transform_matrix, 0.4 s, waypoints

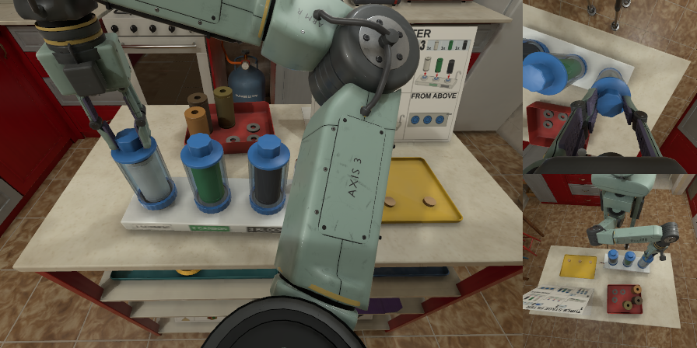R 497 309 214, 0 0 -100, -50 87 0, 40. Base. Head 13 48. Camera 233 17 473, 65 15 -74, 22 -98 0
matrix: -0.866 -0.500 0.002 0.497 -0.500 0.866 -0.001 0.309 -0.002 -0.002 -1.000 0.214; gripper: 0.040
base: 0.000 0.000 0.000
head: 0.221 0.838

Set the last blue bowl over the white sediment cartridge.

matrix: -0.947 0.323 0.001 0.497 0.323 0.947 0.006 0.310 0.001 0.006 -1.000 0.213; gripper: 0.030
base: -0.001 0.000 0.000
head: 0.218 0.836
